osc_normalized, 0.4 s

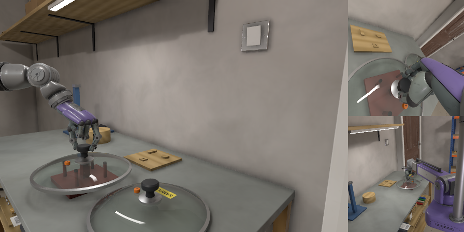R 585 -386 113, 0 1 -100, 68 -73 -1, 37, tips 12 19 122, 23 71 123, 6 73 123, -7 29 64, -17 31 56. Base. Camera 382 -1052 309, 63 76 -15, 78 -63 2

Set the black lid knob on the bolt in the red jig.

[0.061, 0.079, -0.003, -0.008, -0.005, 0.752, 0.06, 0.004, -0.031, 0.002, -0.001, 0.034, 0.001, 0.000, 0.037, 0.000, 0.000, -0.001, 0.010, 0.000, 0.000, 0.000, 0.000, 0.000, 0.000]
